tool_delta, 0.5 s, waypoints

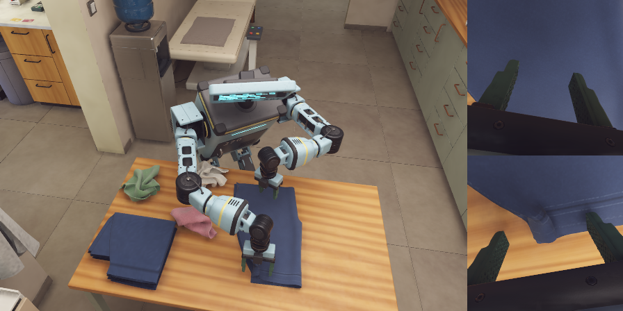R 85 1202 630, -4 97 -25, 99 0 -17, 90. L 146 1139 952, 6 100 -1, 80 -5 -60, 59. Base. Camera 2033, 0 69 72, 100 0 0

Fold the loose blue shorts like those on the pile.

R499460505500500500500 L494564494503498542503 B500500500
